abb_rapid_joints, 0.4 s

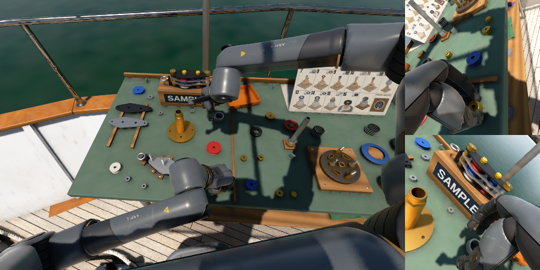R joints 88 61 -96 102 -122 52 -105, 580 -116 115, 0 0 -100, 100 1 0, 47, tips 17 14 124, 26 78 125, 6 78 125, -13 40 66. L joints 21 27 -72 124 19 -68 16, 318 -103 18, 0 3 -100, -35 94 3, 14, tips 16 -31 124, 25 -62 125, 6 -62 125, -13 -40 66. Torso joints 714. Base. Head -10 54. Camera 122 -13 609, 58 -10 -81, -17 -99 0
T_ROB_R: MoveAbsJ [87.8,61.4,-96.3,101.7,-121.9,51.9,-105.2], vmax, fine, tool0;
T_ROB_R: g_MoveTo 47.3;
T_ROB_R: Set_thumb [17.2,14.5,123.6];
T_ROB_R: Set_index [26.4,78.2,124.6];
T_ROB_R: Set_middle [5.6,78.3,124.6];
T_ROB_R: Set_ring [-13.1,40.1,66.4];
T_ROB_L: MoveAbsJ [21.3,27.2,-71.6,124.3,18.8,-68.0,15.8], vmax, fine, tool0;
T_ROB_L: g_MoveTo 14.1;
T_ROB_L: Set_thumb [16.4,-31.3,123.7];
T_ROB_L: Set_index [24.9,-62.1,124.8];
T_ROB_L: Set_middle [5.6,-61.6,124.6];
T_ROB_L: Set_ring [-13.1,-40.4,65.6];
Set_torso [713.9];
Set_base [0.0,0.0,0.0];
Set_head [-9.9,54.0];

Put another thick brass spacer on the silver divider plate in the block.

T_ROB_R: g_MoveTo 47.7;
T_ROB_R: Set_thumb [16.4,14.3,123.5];
T_ROB_R: Set_index [26.7,78.9,124.6];
T_ROB_R: Set_middle [5.6,77.6,124.5];
T_ROB_R: Set_ring [-13.3,40.4,66.1];
T_ROB_L: MoveAbsJ [22.3,27.1,-70.4,126.5,20.1,-70.7,16.4], vmax, fine, tool0;
T_ROB_L: g_MoveTo 0.0;
T_ROB_L: Set_thumb [19.4,-50.6,117.2];
T_ROB_L: Set_index [23.9,-52.6,121.8];
T_ROB_L: Set_middle [5.6,-53.2,120.9];
T_ROB_L: Set_ring [-13.2,-40.4,61.4];
